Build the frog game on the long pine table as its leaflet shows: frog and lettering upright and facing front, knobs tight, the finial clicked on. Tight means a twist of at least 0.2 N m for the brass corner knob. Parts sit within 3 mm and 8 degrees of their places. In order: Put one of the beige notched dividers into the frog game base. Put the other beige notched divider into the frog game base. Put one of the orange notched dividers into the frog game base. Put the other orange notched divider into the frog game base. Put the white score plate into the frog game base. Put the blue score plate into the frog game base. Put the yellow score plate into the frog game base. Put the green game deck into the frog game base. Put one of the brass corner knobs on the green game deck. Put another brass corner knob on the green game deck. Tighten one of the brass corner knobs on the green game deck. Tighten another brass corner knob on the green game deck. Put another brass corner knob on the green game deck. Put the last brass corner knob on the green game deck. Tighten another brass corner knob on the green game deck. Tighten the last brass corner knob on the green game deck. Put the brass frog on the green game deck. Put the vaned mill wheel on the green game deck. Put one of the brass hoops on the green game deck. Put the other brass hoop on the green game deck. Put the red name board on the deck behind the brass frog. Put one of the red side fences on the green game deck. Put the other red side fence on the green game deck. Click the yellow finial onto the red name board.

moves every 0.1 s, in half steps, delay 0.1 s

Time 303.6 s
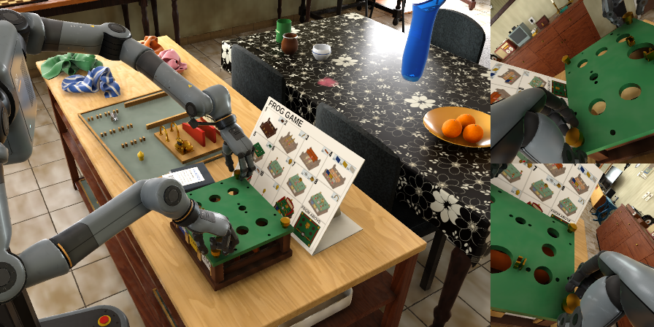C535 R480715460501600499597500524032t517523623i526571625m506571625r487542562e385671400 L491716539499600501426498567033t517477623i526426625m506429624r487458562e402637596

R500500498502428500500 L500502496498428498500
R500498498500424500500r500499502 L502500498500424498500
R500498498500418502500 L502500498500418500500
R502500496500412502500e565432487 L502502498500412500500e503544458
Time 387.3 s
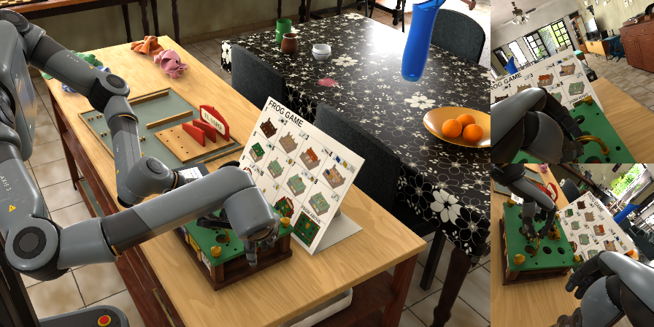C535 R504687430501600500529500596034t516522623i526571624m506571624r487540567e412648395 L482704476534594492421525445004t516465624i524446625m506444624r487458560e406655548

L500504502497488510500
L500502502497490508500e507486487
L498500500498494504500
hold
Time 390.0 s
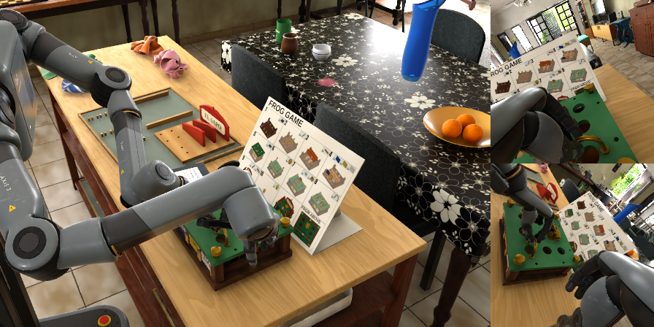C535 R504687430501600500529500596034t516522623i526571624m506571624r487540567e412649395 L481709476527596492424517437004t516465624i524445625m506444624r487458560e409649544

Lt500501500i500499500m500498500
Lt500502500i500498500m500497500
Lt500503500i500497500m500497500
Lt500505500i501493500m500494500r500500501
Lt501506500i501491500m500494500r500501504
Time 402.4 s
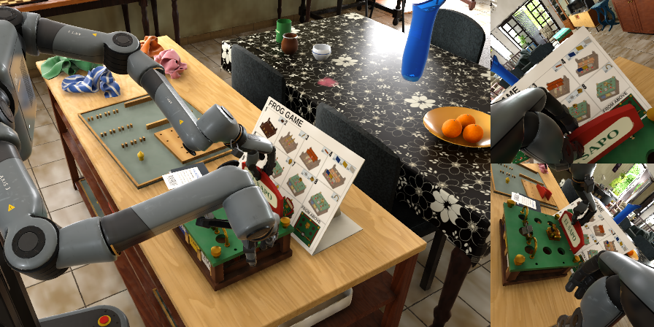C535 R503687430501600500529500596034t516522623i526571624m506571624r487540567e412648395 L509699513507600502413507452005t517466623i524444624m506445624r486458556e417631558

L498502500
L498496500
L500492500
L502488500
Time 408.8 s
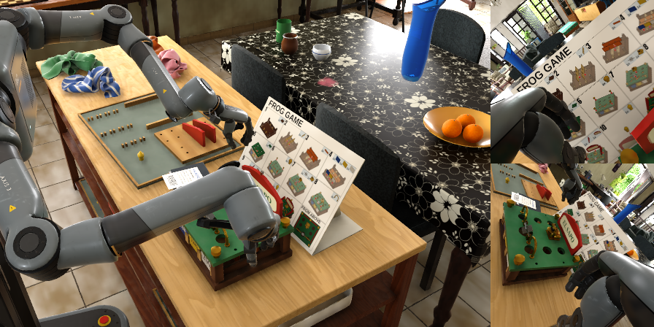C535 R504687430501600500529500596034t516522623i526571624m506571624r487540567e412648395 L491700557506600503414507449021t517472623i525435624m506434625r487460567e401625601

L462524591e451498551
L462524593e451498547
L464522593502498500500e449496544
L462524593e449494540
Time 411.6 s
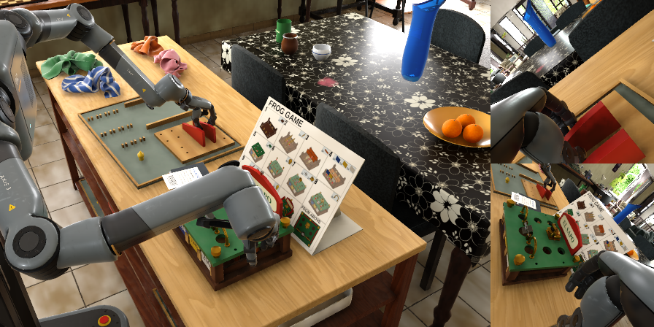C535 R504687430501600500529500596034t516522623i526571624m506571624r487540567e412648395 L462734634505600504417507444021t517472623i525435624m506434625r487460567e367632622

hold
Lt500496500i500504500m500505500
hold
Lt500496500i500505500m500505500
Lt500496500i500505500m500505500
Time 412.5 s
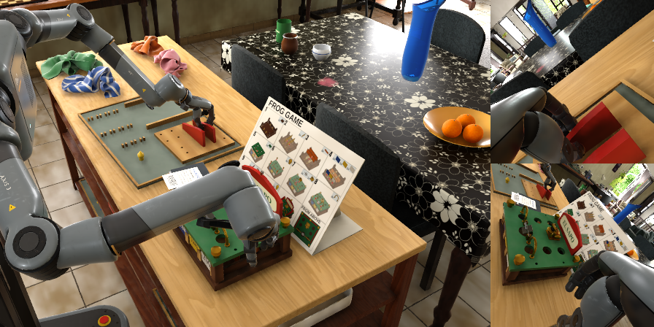C535 R504687430501600500529500596034t516522623i526571624m506571624r487540567e412648395 L462733634506600504417507444008t517467624i524443625m506443625r487460567e367632622

Lt501488496i500504498m500505497r500500498
Lt502480493i499507496m500508495r500500497
Lt502480493i499508496m500509496
Li499509496m500509496r500500497
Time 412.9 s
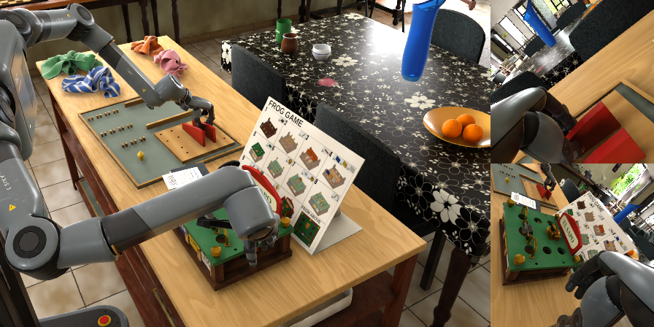C535 R504687430501600500529500596034t516522623i526571624m506571624r487540567e412648395 L462734634505600504417507444005t517465623i524443624m506443624r487460564e367632622

Lr500500497
hold
Lr500500497
L500490500
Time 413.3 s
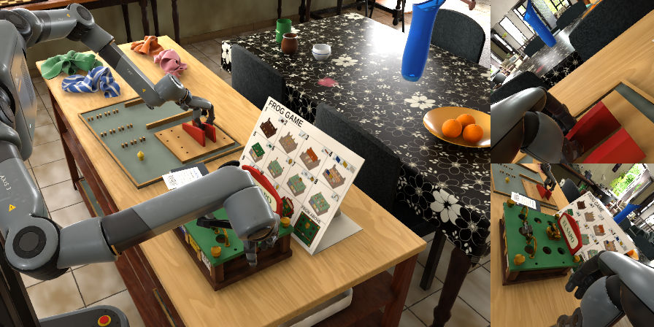C535 R504687430501600500529500596034t516522623i526571624m506571624r487540567e412648395 L462734634505600504417507444005t517464623i524443624m506443624r487460561e367632622

L500474498
L500452500r500499498
L500430500
L500414494500498500500
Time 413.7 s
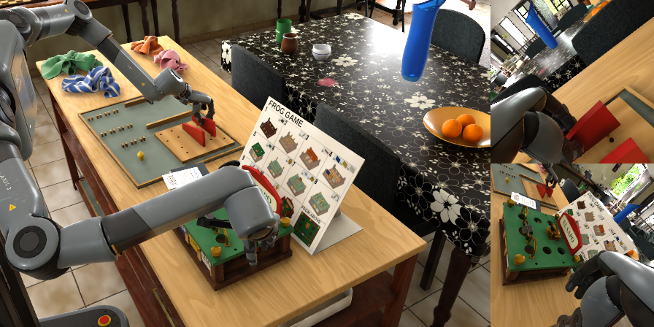C535 R504687430501600500529500596034t516522623i526571624m506571624r487540567e412648395 L462724634506600504417507444005t517464623i524443624m506443624r487459558e365625624

L501406482500494500500r500499498e485436509
L505414460500486502500
L507436431500474502500
L510460413500466502500
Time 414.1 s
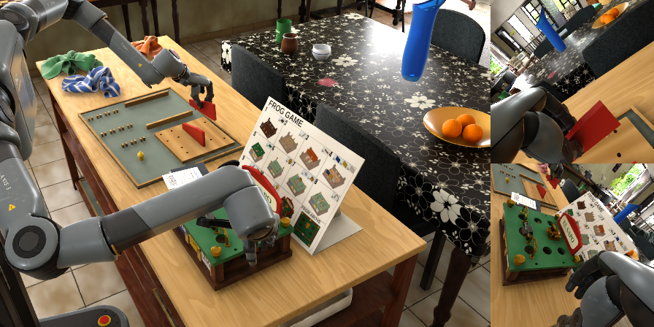C535 R503687430501600500529500596034t516522623i526571624m506571624r487540567e412648395 L462707627505600505422507438005t517464623i524443624m506443624r487458557e363616626

L512478409500464500500
L511490405498462500500e561516480
L512496407500462502500e572518471
L512498407500464502500e576526465
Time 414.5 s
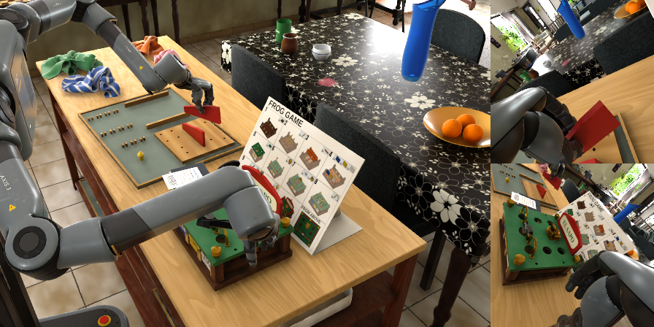C535 R504687430501600500529500596034t516522623i526571624m506571624r487540567e412648395 L464702605503600506445507417005t517464623i524443624m506443624r487458556e376618621

L512500407500464500500e575528459
L510502407500462500500
L512500407500462500500
L512500407500464502500
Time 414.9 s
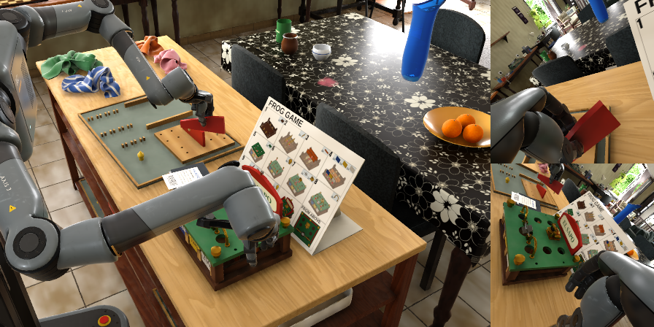C535 R504687430501600500529500596034t516522623i526571624m506571624r487540567e412649395 L466702585502600507471507405005t517464623i524443624m506444624r487458556e391625611

L510500407500464502500e567530431
L510500407500464500500e563526425
L512500409500464500500e555528422
L512500407500464500500e550530414
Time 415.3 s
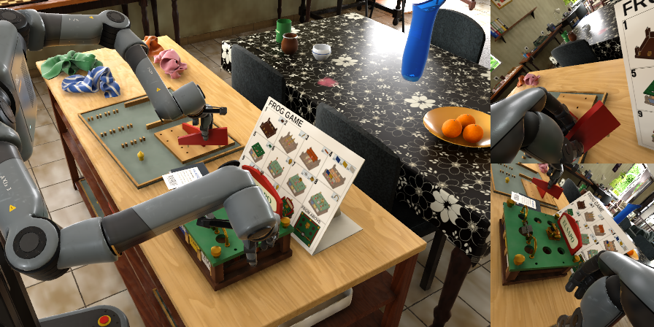C535 R504687430501600500529500596034t516522623i526571624m506571624r487540567e412648395 L469702565500600507498507400005t517464623i524443624m506444624r487458556e404631595

L510500407500464500500e548514410
L510500409500464500500e549488404
L510500409500464500500e545472399
L510498409500464500500e537470393
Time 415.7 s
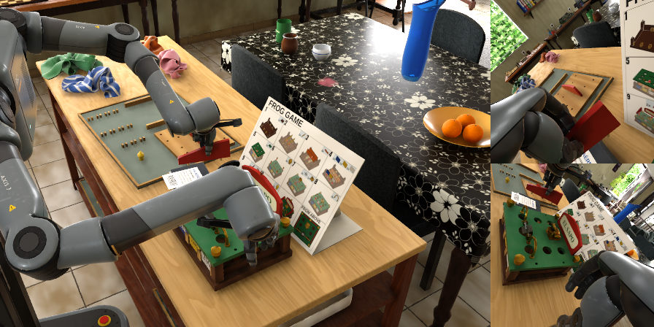C535 R504687430501600500529500596034t516522623i526571624m506571624r487540567e412649395 L470702547498600508523508403005t517464623i524443624m506444624r487458556e412632580

L510500411500464500500e526474384
L507508427500472500500e513490397
L505520456498482500500e501510430
L503524480498492500500
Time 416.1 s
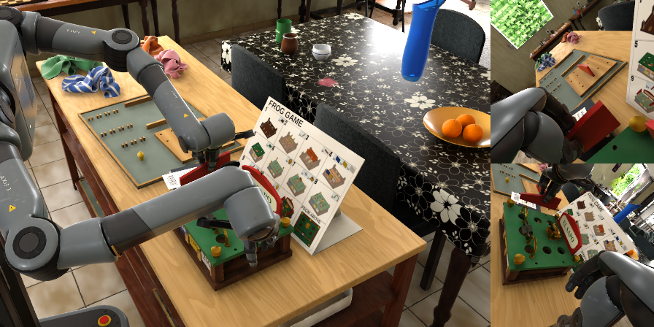C535 R504687430501600500529500596034t516522623i526571624m506571624r487540567e412648395 L472704528496600507546508412005t517464623i524443624m506444624r487458556e417628552

hold
hold
hold
hold
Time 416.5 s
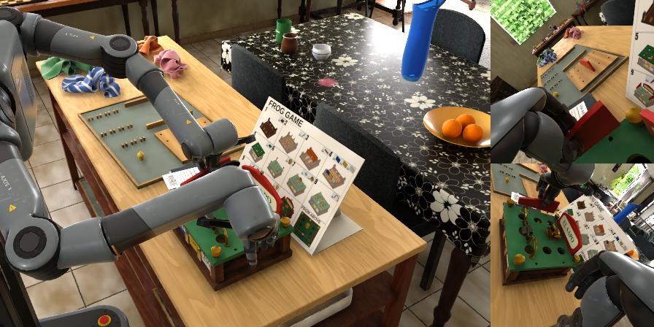C535 R504687430501600500529500596034t516522623i526571624m506571624r487540567e412649395 L472706528496600507547508412005t517464623i524443624m506444624r487458556e417630550

L500508502494498498500
L500516506490496499500
L498516506
L498512502498500500500
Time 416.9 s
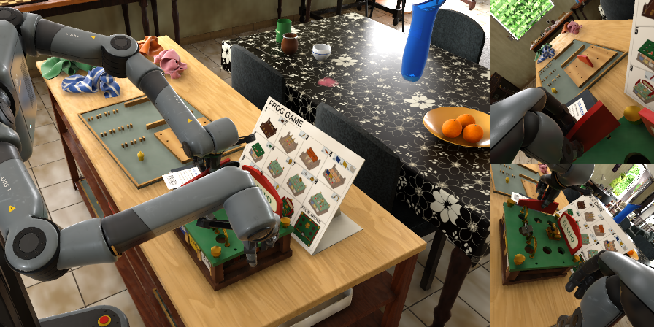C535 R504687430501600500529500596034t516522623i526571624m506571624r487540567e412649395 L472709528496600502549504413005t517464623i524443624m506444624r487458556e417631552

L500508500
L500508498
L500510498
hold
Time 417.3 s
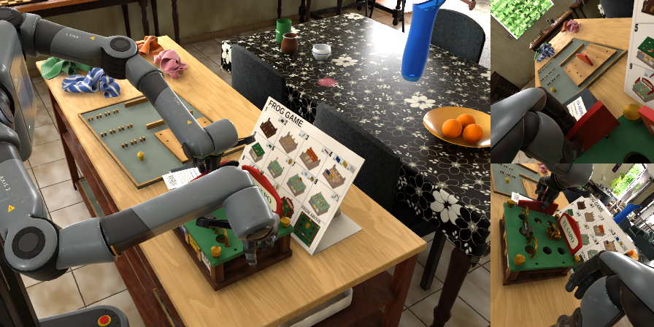C535 R503687430501600500529500596034t516522623i526571624m506571624r487540567e412649395 L472710528496600502548504413005t517464623i524443624m506444624r487458556e417632552

hold
hold
L500504500
L502510500
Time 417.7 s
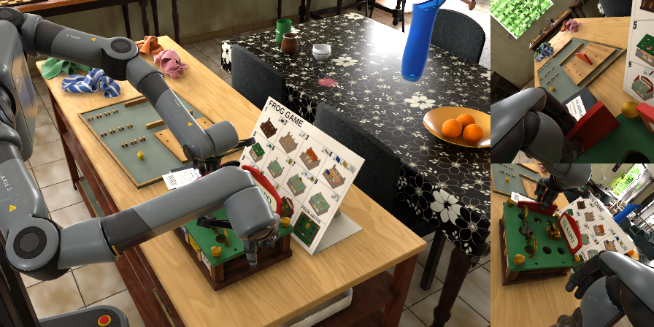C535 R504687430501600500529500596034t516522623i526571624m506571624r487540567e412649395 L472711528496600502548504413005t517464623i524443624m506444624r487458556e417632552

L502510500
hold
hold
hold
Le504486494
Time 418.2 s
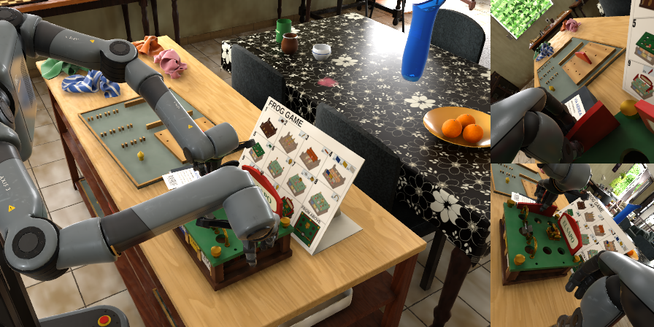C535 R503687430501600500529500596034t516522623i526571624m506571624r487540567e412649395 L472712528496600502548504413005t517464623i524443624m506444624r487458556e416633550

Lt504482494r500499500e505478490
R502490500 Lt502490497i500505498m500505498
R502470500 L500500500t500499500i500501500m500501500r500501500
R502454502 Lt500501500i500499500m500499500r500501500
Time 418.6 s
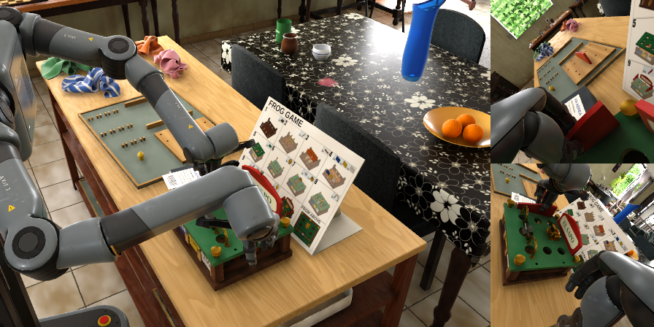C535 R503686430501600500529500596034t516522623i526571624m506571624r487540567e413648395 L472712528496600502548504413005t517465623i524443624m506443624r486457556e417630549

R500450502 L500500502t500501500i500499500m500498500
R500460500 L500490500t500502500i500498500m500498500
R500480500 L500470500t500502500i500497500m500497500e507476510
R500494500 L500454500t500506500i501494500m500493500r500501503e509462513
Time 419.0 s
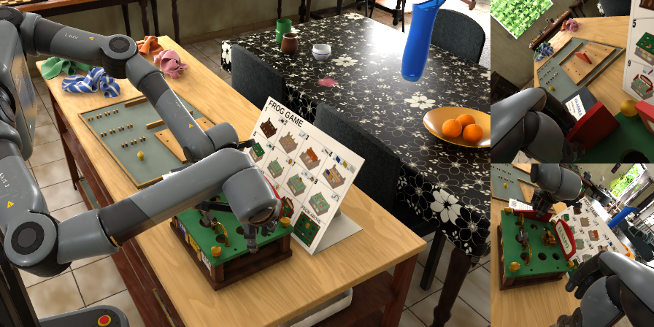C535 R504676430501600500529500596034t516522623i526571624m506571624r487540567e414645394 L472710528497600502548503413010t517467624i525441624m506441625r487458556e417627550

L500446500t500504500r500501505e509448509
L498442498r500501508e508434499
L498440500t500501500i500498500e506432496
L498440500r500500505e500438500
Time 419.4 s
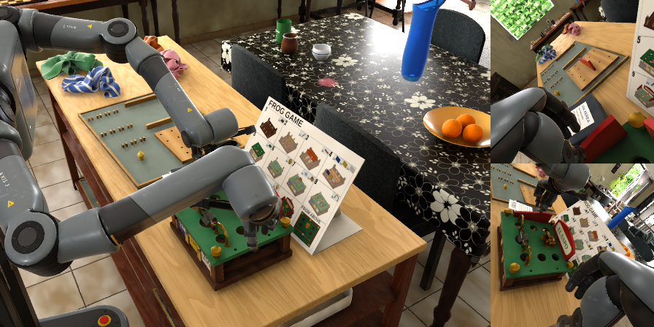C535 R504676430501600500529500596034t516522623i526571624m506571624r487540567e414645394 L472700528497600502548504413020t517471624i525435624m506435625r487459561e419618552

L500440502e498448502
L500440502e496454504
L500440502e496462506
L500442502e494460504
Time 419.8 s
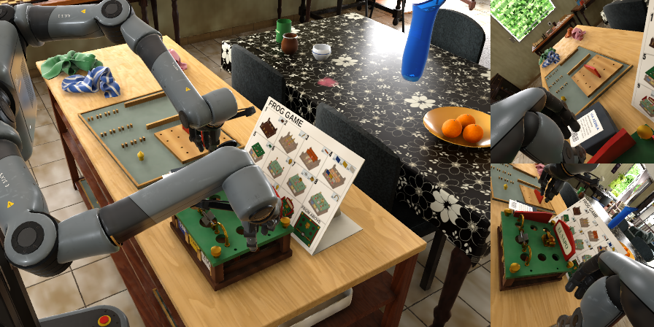C535 R504676430501600500529500596034t516522623i526571624m506571624r487540567e414645394 L472687528497600502549503413021t517472624i525434624m506434625r487459566e419605552

L498446502e494458496
L498460500e495466490
L500480500
hold
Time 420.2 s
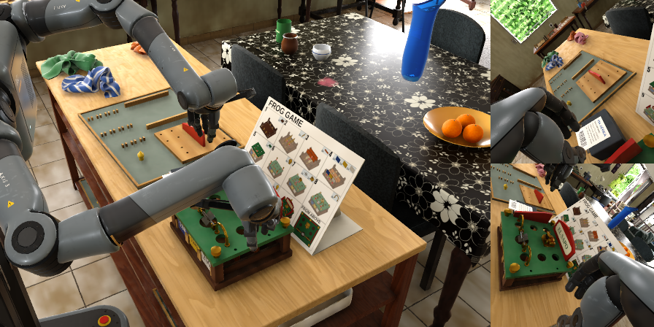C535 R504676430501600500529500596034t516522623i526571624m506571624r487540567e414645394 L472675528497600502549504413021t517472624i525434624m506434625r487459566e417596552

hold
hold
hold
hold
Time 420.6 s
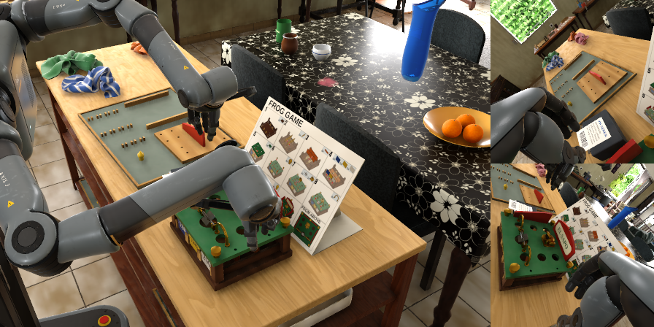C535 R504676430501600500529500596034t516522623i526571624m506571624r487540567e414645394 L472675529496600502549504413021t517472624i525434624m506434625r487459566e417596552

B500500508
B500500524
R500500504 B500500542
R501498508498498500500 L499500508 B500500556
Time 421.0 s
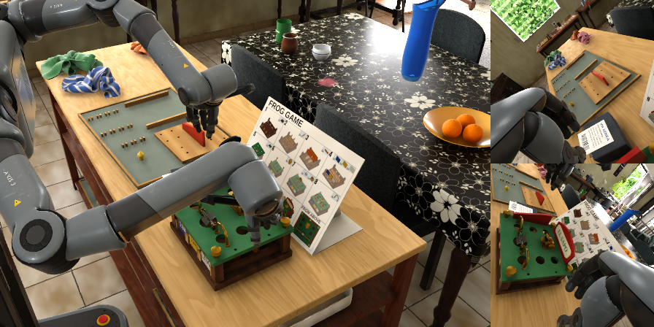C535 R508676440501600501523499597034t516522623i526571624m506571624r487540567e420645399 L470675536496600502554504416021t517472624i525434624m506434625r487459566e413596557

R501498510 B500500563
L498500506 B500500565
B500500560
B500500550
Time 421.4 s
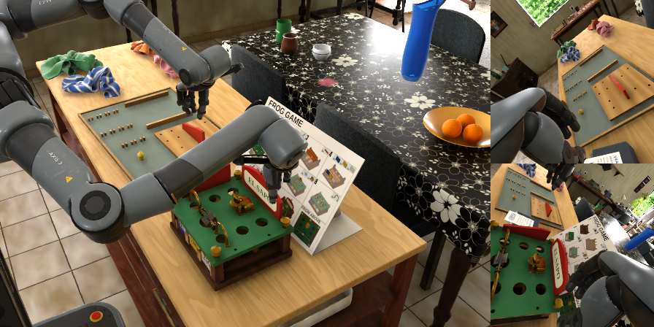C535 R515676475501600500502500600034t516522623i526571624m506571624r487540567e438645416 L460675562496600501569504428021t517472624i525434624m506434625r487459566e400596571

B499500536
R500500494 L502500496 B499500520
hold
R500500494 L502498494
